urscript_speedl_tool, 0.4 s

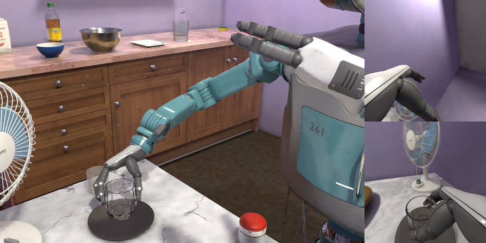R -148 494 734, 11 72 -69, -99 1 -15, 68, tips 15 5 124, 21 87 126, 4 88 125. L 125 77 482, -48 -9 87, 81 34 48, 96, tips 15 12 123, 21 -106 124, 4 -106 125. Camera 561, 0 37 93, 100 -1 0

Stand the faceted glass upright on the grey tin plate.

speedl(in_tool([-0.021, 0.006, 0.021, 0.00, 0.00, 0.00]), a=5) # right
rq_move(113) # right
set_thumb([0.000, 0.000, 0.000]) # right
set_index([0.000, 0.000, 0.000]) # right
set_middle([0.000, 0.000, 0.000]) # right
speedl(in_tool([0.000, 0.000, 0.000, 0.00, 0.00, 0.00]), a=5) # left
rq_move(0) # left
set_thumb([0.000, 0.000, 0.000]) # left
set_index([0.000, 0.000, 0.000]) # left
set_middle([0.000, 0.000, 0.000]) # left
